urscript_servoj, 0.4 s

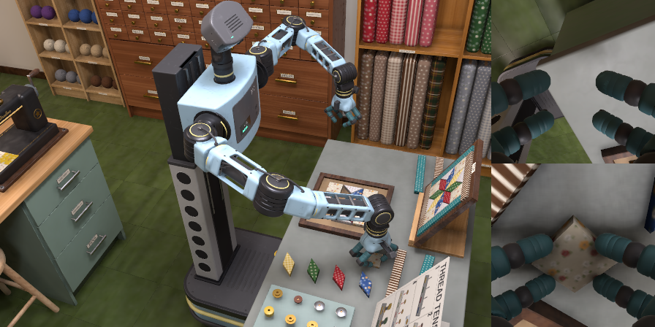R joints 82 27 -106 58 -86 69 -12, 581 -206 3, 0 0 -100, -71 -70 0, 28, tips 19 -21 109, 19 23 110, -19 24 110, -19 -22 110. L joints 92 89 -106 128 -99 79 17, 349 341 85, 0 0 -100, 92 -39 0, 30, tips 19 23 109, 19 -23 109, -19 -23 109, -19 24 110. Torso joints 645. Base. Camera 704 -1212 1250, -35 68 -64, 92 38 -10
servoj([1.4298, 0.4646, -1.8539, 1.0206, -1.4948, 1.2104, -0.2160]) # right
rq_move(191) # right
set_thumb([0.019, -0.021, 0.109]) # right
set_index([0.019, 0.023, 0.110]) # right
set_middle([-0.019, 0.024, 0.110]) # right
set_ring([-0.019, -0.022, 0.110]) # right
servoj([1.6069, 1.5606, -1.8448, 2.2421, -1.7199, 1.3847, 0.2991]) # left
rq_move(187) # left
set_thumb([0.019, 0.023, 0.109]) # left
set_index([0.019, -0.023, 0.109]) # left
set_middle([-0.019, -0.023, 0.109]) # left
set_ring([-0.019, 0.024, 0.110]) # left
set_torso([0.645])
set_base([0.000, 0.000, 0.0000])

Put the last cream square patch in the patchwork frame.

servoj([1.5180, 0.5430, -1.8497, 1.2294, -1.5081, 1.2661, -0.0929]) # right
rq_move(226) # right
set_thumb([0.019, -0.017, 0.107]) # right
set_index([0.019, 0.017, 0.106]) # right
set_middle([-0.019, 0.017, 0.106]) # right
set_ring([-0.019, -0.016, 0.106]) # right
servoj([1.6071, 1.5618, -1.8447, 2.2432, -1.7201, 1.3848, 0.2990]) # left
rq_move(186) # left
set_index([0.019, -0.024, 0.109]) # left
set_ring([-0.019, 0.024, 0.109]) # left
